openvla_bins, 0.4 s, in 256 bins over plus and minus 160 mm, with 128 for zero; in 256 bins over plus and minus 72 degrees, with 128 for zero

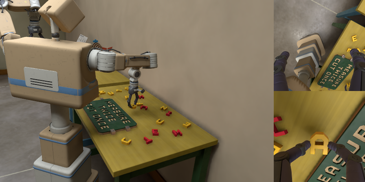R -29 99 1564, -6 93 36, -58 26 -77, 34, tips 0 -26 146, 0 25 146. L -696 -305 1533, -5 93 36, 58 -26 77, 126, tips 0 75 146, 0 -74 147. Base. Camera 701, 5 -93 -36

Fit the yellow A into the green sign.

61 120 144 132 65 104 39 128 128 128 128 128 128 128 128 128 128 128 128 255 128 128 128 128 128 128 128 128 128
